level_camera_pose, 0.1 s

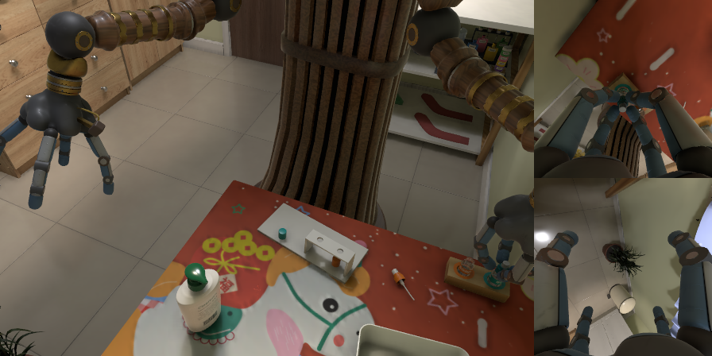R -437 562 593, -29 87 -41, -93 -35 -9, 195, tips 0 -110 179, 110 0 179, 0 109 179, -110 0 179. L 471 682 461, 0 100 0, -36 0 -93, 22, tips 0 20 179, 21 0 179, 0 -21 179, -22 0 179. Base. Camera 762, 0 69 72, 100 0 0
R391641398471587459407465491195t500500500i500500500m500500500r500500500 L618671365500600500464500407022t500500500i500500500m500500500r500500500 B500500500

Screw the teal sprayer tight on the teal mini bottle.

Ri501500501r499500501 L618672365500600500449500414013t500495500i495500500m500506500r505500500
